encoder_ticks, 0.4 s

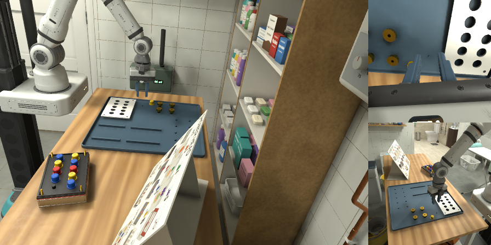R joints 6 21 121 -1 38 75, 492 -47 83, 0 -1 -100, -98 -18 0, 29. Torso joints 485. Base. Camera 643 -1196 614, 4 86 -50, 99 1 10
2114,2284,3429,2035,2478,2899,29,485,0,0,2048

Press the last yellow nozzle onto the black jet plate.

2032,2350,3363,2045,2476,2982,29,485,0,0,2048
